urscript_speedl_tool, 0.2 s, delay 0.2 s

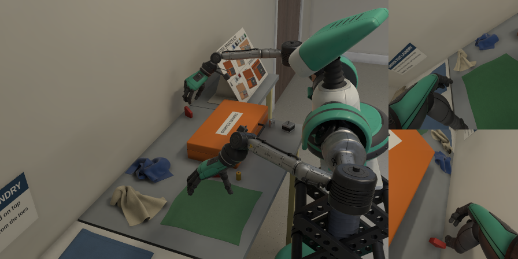R -66 918 1811, -25 93 27, -75 0 -66, 30, tips 15 24 124, 23 69 126, 6 69 126, -10 40 66, -21 39 60. L -2 856 1070, 0 100 0, 97 0 -23, 96, tips 15 12 123, 21 -106 124, 4 -106 125, -13 -107 122, -28 -104 102. Base. Camera 1838, -3 51 86, 100 6 0

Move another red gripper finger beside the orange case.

speedl(in_tool([-0.014, -0.019, 0.092, -0.03, -0.02, 0.01]), a=5) # right
rq_move(175) # right
set_thumb([0.000, 0.000, 0.000]) # right
set_index([0.000, 0.000, 0.000]) # right
set_middle([0.000, 0.000, 0.000]) # right
set_ring([0.000, 0.000, 0.000]) # right
set_little([0.000, 0.000, 0.000]) # right
speedl(in_tool([0.000, 0.000, 0.000, 0.00, 0.00, 0.00]), a=5) # left
rq_move(0) # left
set_thumb([0.000, 0.000, 0.000]) # left
set_index([0.000, 0.000, 0.000]) # left
set_middle([0.000, 0.000, 0.000]) # left
set_ring([0.000, 0.000, 0.000]) # left
set_little([0.000, 0.000, 0.000]) # left
set_base([0.000, 0.000, 0.00])
